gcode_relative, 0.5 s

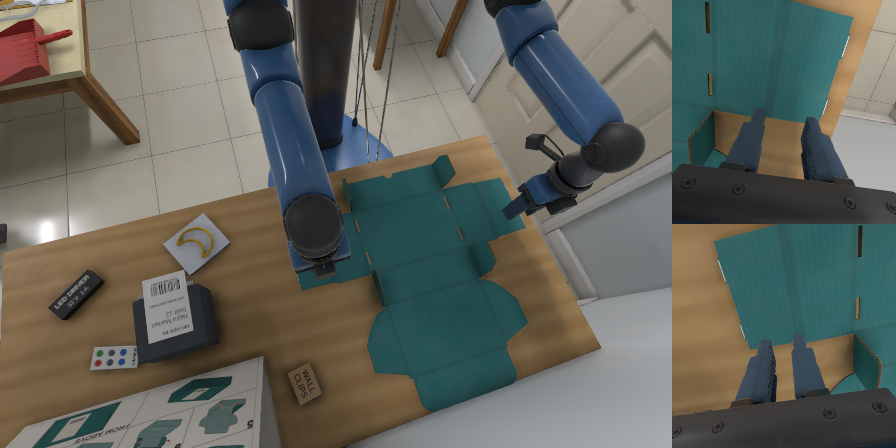R 568 -211 76, 2 7 -100, 2 100 7, 21. L 574 227 76, 2 -6 -100, 2 100 -6, 39. Base. Camera 712 -263 699, -32 15 -93, 29 95 6

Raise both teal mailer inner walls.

T1 G91 G1 X-38.0 Y-31.5 Z-53.7 A1.0 B0.6 C0.0 S44.5
T2 G91 G1 X-36.7 Y31.7 Z-53.8 A-1.7 B0.5 C0.1 S44.2
